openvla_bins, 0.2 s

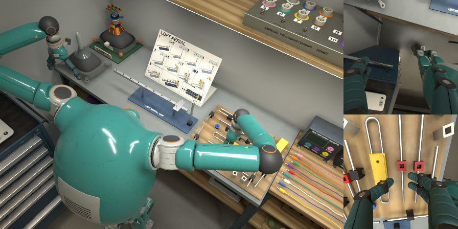R 283 158 1323, -8 63 77, -59 60 -55, 30, tips 0 -24 146, 12 23 146, -12 23 146. L -484 -195 1204, -6 62 78, 90 38 -23, 126, tips 0 75 145, 12 -74 147, -12 -74 147. Base. Camera 1186, 6 -62 -78

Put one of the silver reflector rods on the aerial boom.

137 137 126 123 126 130 61 128 128 128 128 128 128 128 128 128 128 128 128 128 128 128 255 128 128 128 128 128 128 128 128 128 128 128 128
